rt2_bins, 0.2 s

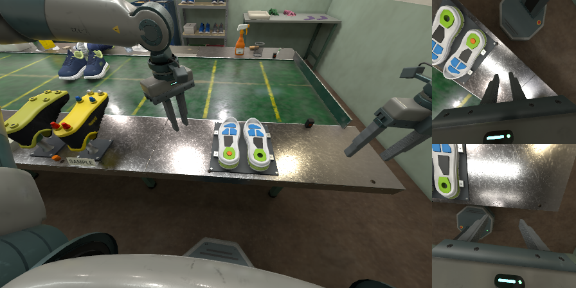R 440 -393 207, 0 0 -100, 0 -100 0, 88. L 478 181 216, 1 -1 -100, -81 59 -1, 28. Base. Head 8 49. Camera 131 10 544, 64 9 -76, 14 -99 0

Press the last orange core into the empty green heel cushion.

0 128 128 128 128 128 128 80 122 174 144 128 128 124 181 128 128 128 128 128
